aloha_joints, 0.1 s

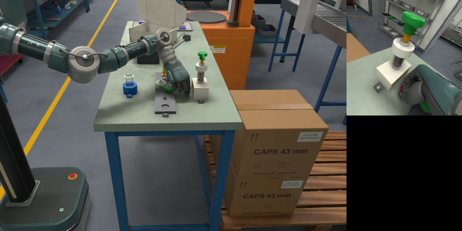R joints 63 1 -56 51 10 -93 112, 730 -33 15, 26 12 -96, 35 -94 -2, 2, tips 15 33 125, 16 57 126, 6 44 72, -10 40 64, -21 40 57. Torso joints 676. Base. Camera 619 -1002 554, 5 83 -56, 100 -5 2
[1.108, 0.016, -0.984, 0.885, 0.166, -1.622, 1.953, 0.02, 0.015, 0.033, 0.125, 0.016, 0.057, 0.126, 0.006, 0.044, 0.072, -0.010, 0.040, 0.064, -0.021, 0.040, 0.057, 0.676, 0.000, 0.000, 0.000]

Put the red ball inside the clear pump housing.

[1.111, 0.022, -0.980, 0.906, 0.169, -1.637, 1.946, 0.01, 0.015, 0.039, 0.123, 0.016, 0.054, 0.125, 0.006, 0.044, 0.069, -0.010, 0.040, 0.062, -0.021, 0.040, 0.056, 0.676, 0.000, 0.000, 0.000]
